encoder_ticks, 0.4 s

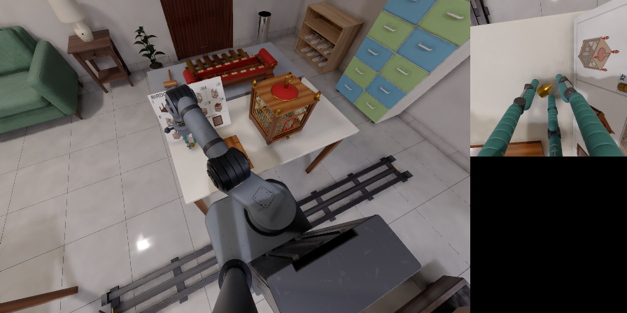R joints -29 18 74 68 -11 44 53, 646 160 18, 0 0 -100, 81 59 0, 46. Torso joints 776. Base. Camera 1 142 873, 45 -20 -87, -41 -91 0
1722,2254,2895,2820,1923,2547,2649,46,776,0,0,2048

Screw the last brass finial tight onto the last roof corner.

1722,2255,2893,2823,1924,2544,2649,27,776,0,0,2048
